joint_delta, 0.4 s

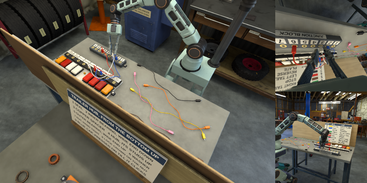R joints 84 43 4 76 40 81 -123, 285 -496 71, 62 33 -71, -47 88 0, 22. Torso joints 250. Base. Camera 941 139 836, -50 -31 -81, -56 83 3

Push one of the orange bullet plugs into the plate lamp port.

R510459499461494569543500
